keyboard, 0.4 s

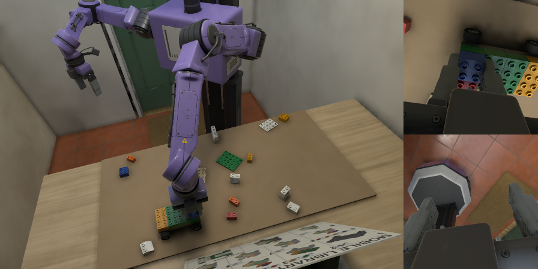R -535 575 878, 0 100 0, -84 0 54, 94. L -93 671 347, 0 100 0, -97 0 -25, 30. Base. Camera 754, -7 71 70, 100 10 0

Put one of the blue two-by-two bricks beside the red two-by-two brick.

L> d1 f11 x30
